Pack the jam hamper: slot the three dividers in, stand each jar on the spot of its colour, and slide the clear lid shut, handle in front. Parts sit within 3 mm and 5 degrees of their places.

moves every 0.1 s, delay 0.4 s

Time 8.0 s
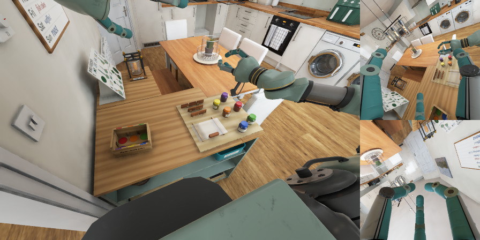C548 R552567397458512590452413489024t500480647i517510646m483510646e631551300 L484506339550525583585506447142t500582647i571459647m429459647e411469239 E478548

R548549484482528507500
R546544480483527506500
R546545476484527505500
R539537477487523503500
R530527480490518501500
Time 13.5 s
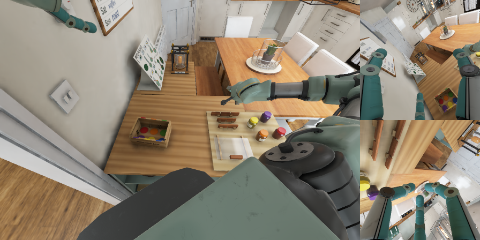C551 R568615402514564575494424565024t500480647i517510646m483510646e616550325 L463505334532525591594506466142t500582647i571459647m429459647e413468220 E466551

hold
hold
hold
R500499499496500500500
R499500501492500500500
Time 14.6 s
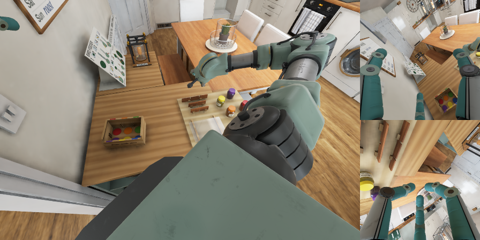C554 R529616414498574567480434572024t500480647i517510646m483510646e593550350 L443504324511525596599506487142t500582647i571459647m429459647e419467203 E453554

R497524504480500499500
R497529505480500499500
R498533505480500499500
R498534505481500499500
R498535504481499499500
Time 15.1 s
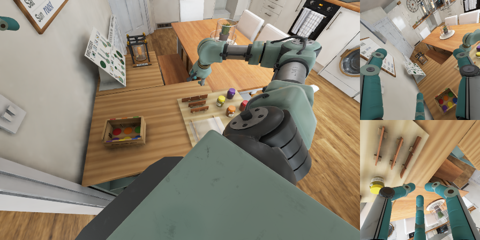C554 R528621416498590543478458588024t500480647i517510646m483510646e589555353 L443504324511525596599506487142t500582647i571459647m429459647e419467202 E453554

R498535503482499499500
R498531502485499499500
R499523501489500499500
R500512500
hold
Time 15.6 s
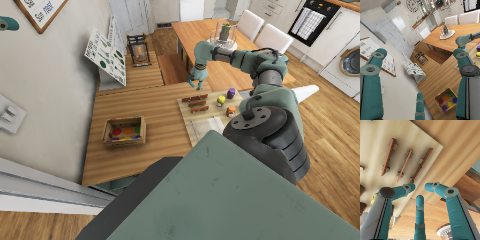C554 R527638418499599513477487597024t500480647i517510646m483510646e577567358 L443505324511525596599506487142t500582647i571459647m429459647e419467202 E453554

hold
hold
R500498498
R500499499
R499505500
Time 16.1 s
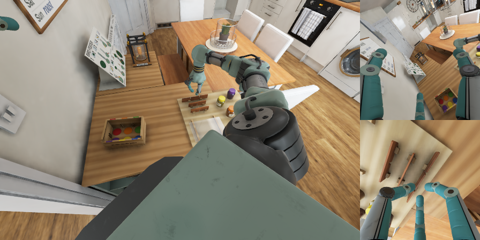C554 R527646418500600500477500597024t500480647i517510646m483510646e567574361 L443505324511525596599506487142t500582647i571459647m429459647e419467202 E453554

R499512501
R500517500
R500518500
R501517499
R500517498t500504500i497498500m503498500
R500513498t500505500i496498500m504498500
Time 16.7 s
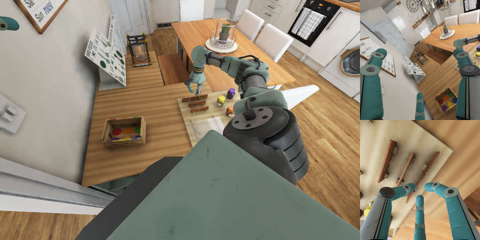C554 R527649419500600500477500597024t500480647i517510646m483510646e565576361 L443504324511525596599506487142t500582647i571459647m429459647e419467202 E453554

R500509498t500505500i496498500m504498500
R500505498t500505500i496498500m504498500
R500502498t500505500i496498500m504498500
R500500499t500505500i496497500m504498500
Rt500505500i496497500m504497500
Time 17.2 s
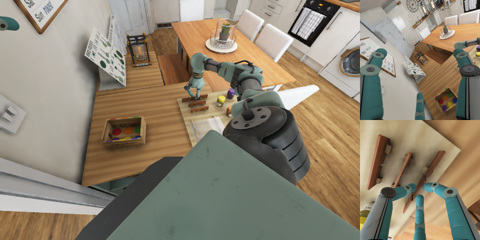C554 R527657419500600500477500597020t500483647i516509647m484509647e563579361 L443504324511525596599506487142t500582647i571459647m429459647e419467202 E453554

Rt500499500i498498500m504497500
Rt500499500i500500499m505497500
Ri501500499m505496499
Rt500502499i498499499m502498499
Rt500515493i483490491m515490489
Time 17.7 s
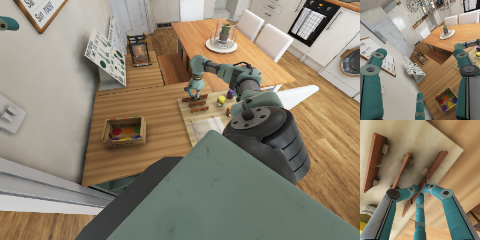C554 R527658419500600500477500597008t500489647i511506647m489507647e562580361 L443504324511525596599506487142t500582647i571459647m429459647e419467202 E453554

R500496498t500526484i470483477m528483475
R500486498t500533476i465479466m535479463
R501472498i467480466
R501455498
R498445496
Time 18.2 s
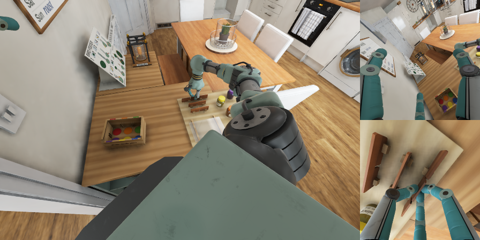C554 R527659419500600500477500597001t500489647i506504645m495504646e562580361 L443504324511525596599506487142t500582647i571459647m429459647e419467202 E453554

R486447489
R472458479500501500500t500530478
R458475470
R451488465499502500500
R447496463499502500500
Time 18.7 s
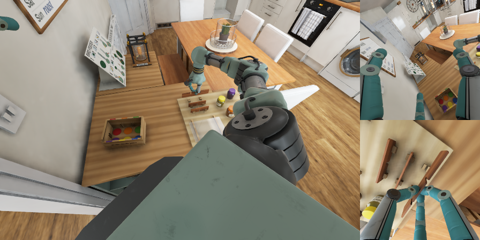C554 R527645419500600501477499597000t500491646i505504645m495504645e567574361 L443504324511525596599506487142t500582647i571459647m429459647e419467202 E453554

R447497463500502500500
R446498462500502500500
R447498462
R447499462499502500500
R447498462
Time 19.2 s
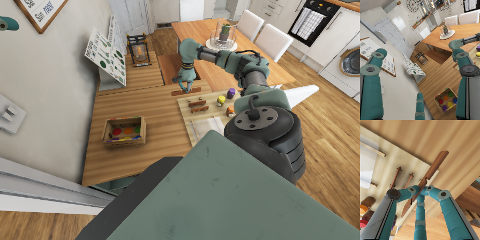C554 R509635407500600500479500598000t500491646i504505644m495504645e564571363 L443504324511525596599506487142t500582647i571459647m429459647e419467202 E453554

R447499462500502500500
R447499462500502501500
R447500462500502501500
R447500462500502500500
R447500462500502500500
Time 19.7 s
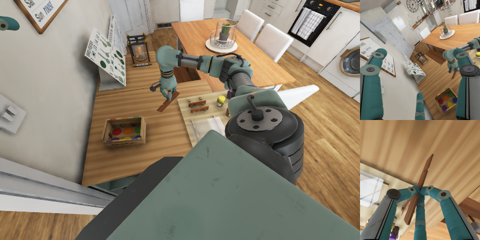C554 R485634391500600500482500598000t500491646i504505644m495504645e550575366 L443504324511525596599506487142t500582647i571459647m429459647e419467202 E453554

R447501462500502500500
R447501462500502501500e446508490
R447502462500502501500e445507487
R447502462i472479469e445506484
R449501463500502500500e446504481
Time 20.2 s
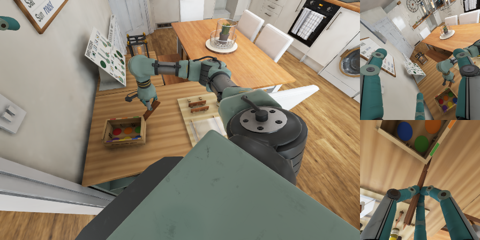C554 R460635374500600500485500599000t500491646i504505644m495504645e530577366 L443504324511525596599506487142t500582647i571459647m429459647e420467202 E453554

R458500468
R469500476
R483500487
hold
R500498498
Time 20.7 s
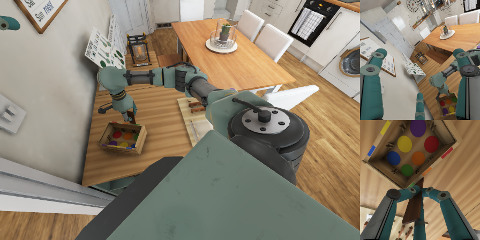C554 R434637357500600500488500599000t500492645i501505643m493502646e503580359 L443505324511525596599506487142t500582647i571459647m429459647e420467202 E453554

hold
R501498499
hold
hold
R501499499
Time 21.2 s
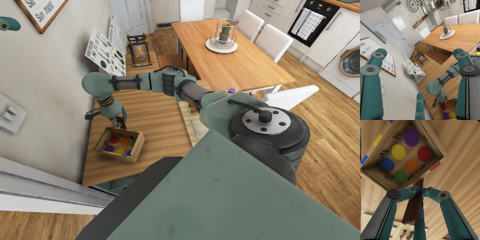C554 R428637353500600500488500599000t500492645i501505643m493502646e498580357 L444505324511525596599506487142t500582647i571459647m429459647e420467202 E453554

R501499500
hold
hold
hold
R502494504
R503490508
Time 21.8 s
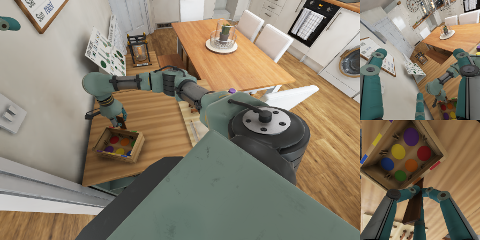C554 R428637353500600500489500599000t500492645i501505643m493502646e498580357 L443505324511525596599506487142t500582647i571459647m429459647e420467202 E453554

R505490512500501503500
R507494512499500507500
R510500515498500513500
R512503518498500517500
R514506520498500519500
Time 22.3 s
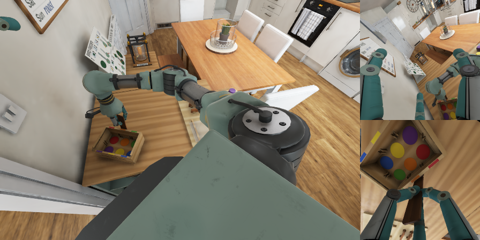C554 R428636354500600500489500599000t500492645i501505643m493502646e499579358 L443505324511525596599506487142t500582647i571459647m429459647e420467202 E453554

R514506521498500520500
R513506521498500520500
R513506521498500520500
R513505520498500519500
R513505520498500519500
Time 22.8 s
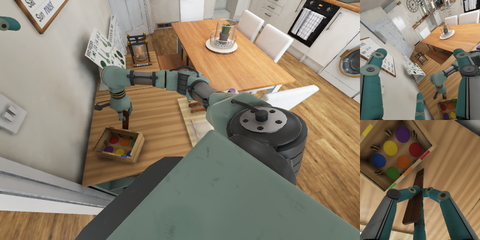C554 R432636362481598498489500599000t500492645i501505643m493502646e514584361 L443505324511525596599506487142t500582647i571459647m429459647e420467202 E453554

R510504516498500516500
R507503511499500512500
R503501505
Re502506497
hold
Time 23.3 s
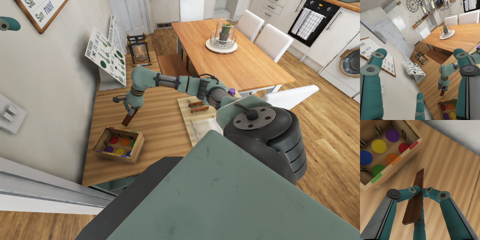C554 R437639371452588494489500599000t500492645i501505643m493502646e534593360 L443505324511525596599506487142t500582647i571459647m429459647e420467202 E453554

R500499498
hold
hold
R501503499
R501507498
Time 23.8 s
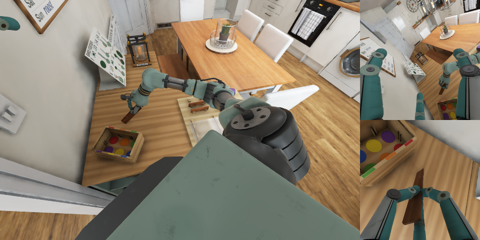C554 R438640375443582493489500599000t500492645i501505643m493502646e539596358 L443504324511525596599506487142t500582647i571459647m429459647e420467202 E453554

R504509496502499497500
R507507494503496494500
R510506492504494490500
R511508492504494488500m537481463
R512510493505493487500i473479471
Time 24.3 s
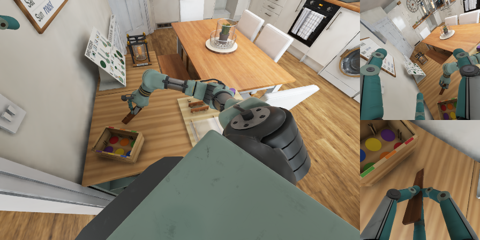C554 R438642375443582493489500599000t500492645i501505643m493502646e539596357 L443504324511525596599506487142t500582647i571459647m429459647e420467202 E453554

R512512494505492486500
R511514495506492486500i475480472m538482462
R510515496506492485500m539482461
R508516497506492485500t500527480m541483461
R507516498505492485500i479480474m542483460
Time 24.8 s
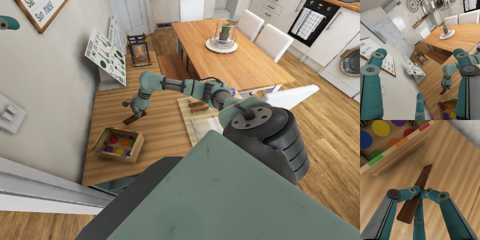C554 R443646373457590495479496598000t500492645i498505641m491501647e537595359 L443504324511525596599506487142t500582647i571459647m429459647e420467202 E453554

R506516501505493486500
R506515501505493487500t500527481m544485459
R504514502505494488500
R503513502504494489500i482480476m546486458
R502511503504495491500i483480477m544484459
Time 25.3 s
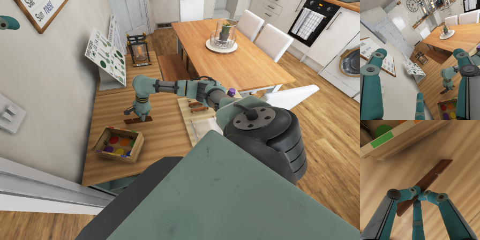C554 R448654372479598498466494594004t500493645i493505639m487499647e531594359 L443504324511525596599506487142t500582647i571459647m429459647e420467203 E453554

R502509502503496492500
R501506501502498494500
R501504500502499495500
R501502500t499526482i485480480m546484458
hold
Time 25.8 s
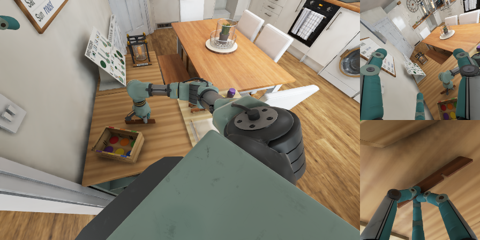C554 R450661374495600504456495589006t500493645i490505637m485499648e522594358 L443504324511525596599506487142t500582647i571459647m429459647e420467203 E453554

hold
hold
hold
R501500498505500500500t499525482m546484456
R501499496509500500500t499520487i487488486m537484470
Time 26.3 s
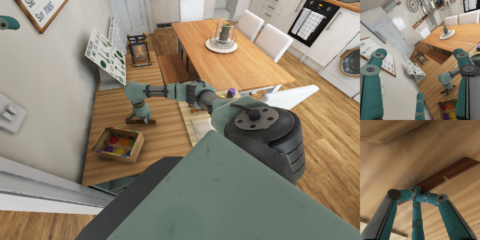C554 R451661374499600505454495589006t500493645i490505637m485499648e520594358 L443504324511525596599506487142t500582647i571459647m429459647e420467203 E453554

R501499494513501500500t500507497i496495496m515495493
R501498494513501500500t500499500i501500500m499500500
R500498495508503500500t500498500i502501500m499501500
R500499497502505500500t500497499i504501500m498501499
R500499500497511500500t500496500i505502501m498502499
R500498501494515501500t500489501i517507507m495508498
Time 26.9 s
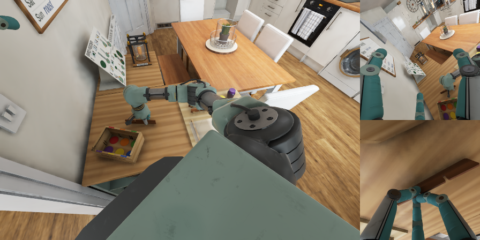C554 R451661373498599516454485588008t500493645i490506637m484499649e521595357 L443504324511525596599506487142t500582647i571459647m429459647e420467202 E453554

R500498502492519502500t500487501i523505509m498509498
R500498501491520502500t500493501i520502508m500507499
R501499501491520502500m502504500
R500498501491519502500i506499502
R501499500493517502500m502501500
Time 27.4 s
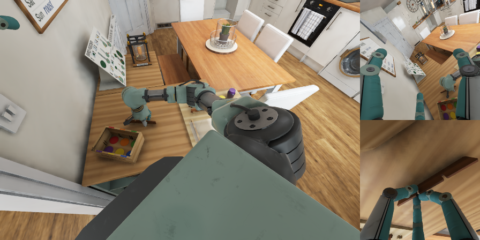C554 R451661373501599516467485593015t500484646i499510640m480504648e520595357 L443504324511525596599506487142t500582647i571459647m429459647e420467202 E453554

R500498500494514501500
hold
hold
hold
hold
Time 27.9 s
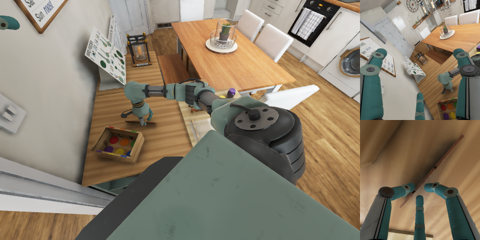C554 R451662373500600503497497600024t500479646i516510646m482510647e519594357 L443504324511525596599506487142t500582647i571459647m429459647e420467202 E453554

hold
hold
hold
hold
hold
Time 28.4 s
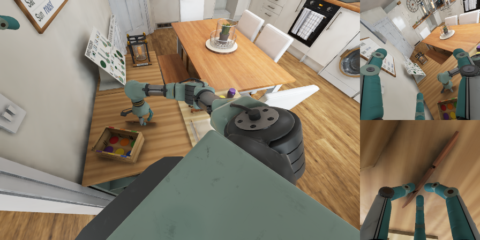C554 R451662373500600500501500600024t500479646i517510646m482510647e519594357 L443504324511525596599506487142t500582647i571459647m429459647e420467202 E453554

R500499501500503501500t500504501i498498501m504498500
R500500503500505501500i497498501
R499500504t500501500i499499500m502499499
R498499503500502500500t500507497i491495496m510494496
R495497501t500501500i499500500m501499500
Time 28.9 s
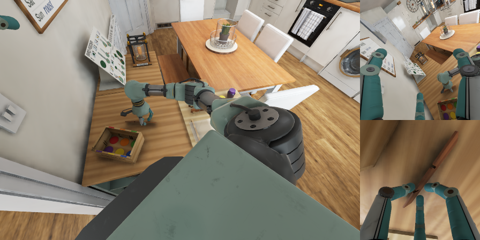C554 R451662373500600500501500600024t500479646i517510646m482510647e519594357 L443504324511525596599506487142t500582647i571459647m429459647e420467202 E453554

R492497500t500501500
R489497499
R488498499
R489498499m499501500
R491499499
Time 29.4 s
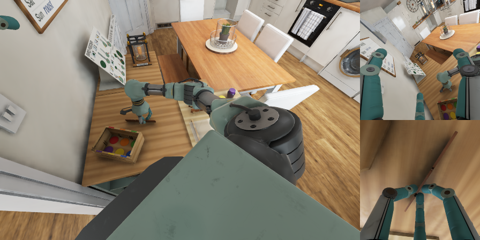C554 R449662375500600500506500600011t500485646i511507645m489506646e518594357 L443504324511525596599506487142t500582647i571459647m429459647e420467202 E453554

hold
hold
hold
Rt500504500i496497500m504498500
R500498499i495497500
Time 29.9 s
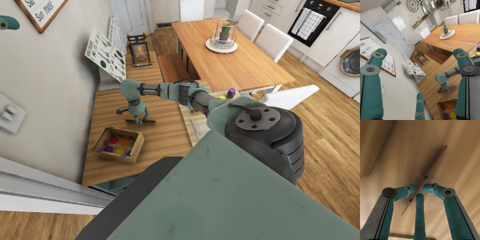C554 R444662375500600500506500600016t500484646i513508647m486508647e512594356 L443504324511525596599506487142t500582647i571459647m429459647e420467202 E453554

Rt500505500m504497500
Rt500505498i493496496m507496497
Rt500514492i482489487m518489488
Rt500520487i475485479m525485480
Rt500517490i482488486m518489486
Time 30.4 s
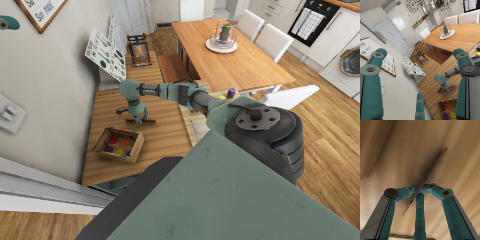C554 R444662375500600500506500600010t500487647i510506647m489507647e512594356 L443504324511525596599506487142t500582647i571459647m429459647e420467202 E453554

Rm517489487
Ri482488487m518489487
Ri482488486m518488486
hold
hold
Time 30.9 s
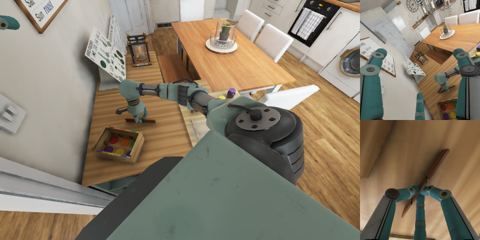C554 R444662375500600500506500600000t500490645i505504644m494505644e512594356 L443504324511525596599506487142t500582647i571459647m429459647e420467202 E453554

Ri482488487m518489487
Rm517489487
hold
R501495498i483489487
R501492498t500515491
R500488499m516489488
R500487499t500515492i484489488
R500490499
Rm516490488
hold
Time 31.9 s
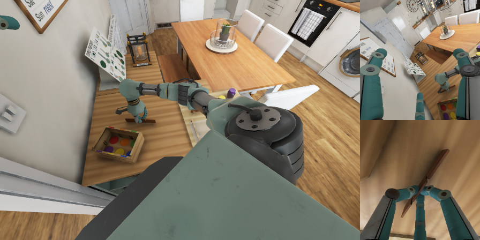C554 R444661375500600500506500600000t500490645i505504644m494504644e512593356 L443504324511525596599506487142t500582647i571459647m429459647e420467202 E453554

Rt500514492i485490489m515490489
hold
R500496498i486490490m514491490
R500486498t500513493
R500472499
R501457499
R500448497500501500500
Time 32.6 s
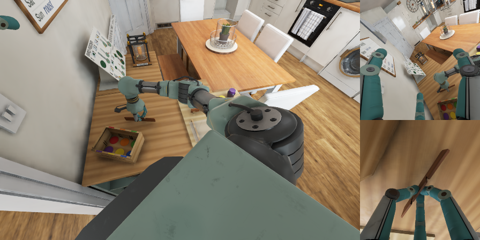C554 R444658375500600500506500600000t500490646i505504644m494504644e513592357 L443504324511525596599506487142t500582647i571459647m429459647e420467202 E453554

R494450485499502500500i486491490
R488460471499503500500
R481478457498504500500
R477492448498505500500e477501492
R476500444498505500500i487491490e473507488
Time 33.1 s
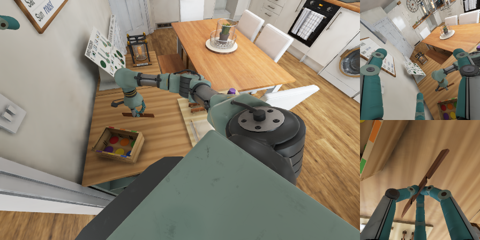C554 R444643375499600500507500600000t500490646i505504644m494504644e514583362 L443504324511525596599506487142t500582647i571459647m429459647e420467202 E453554

R476502443498505500500
R476503445497505500500m513491491
R477502448497505501500
R481502457498504501500i486491490m514491490
R487501468499503501500
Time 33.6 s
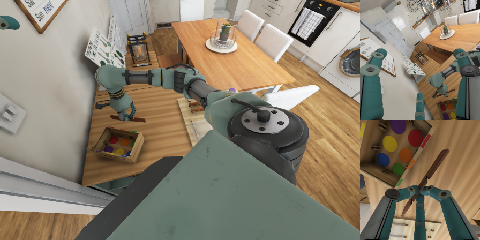C554 R436636357499600498513502599000t500490646i505504644m494504644e507581360 L443504324511525596599506487142t500582647i571459647m429459647e420467202 E453554

R493500482
hold
hold
hold
hold
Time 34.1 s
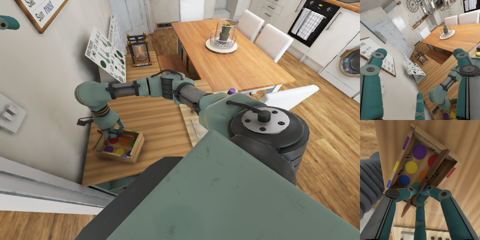C554 R426637336498600495519505598000t500490646i505504644m494504644e496582355 L443504324511525596599506487142t500582647i571459647m429459647e420467202 E453554

hold
R502500499
R503504499499500500500
R503513499e501513494
R502522500e501519491
R501528500e500522489
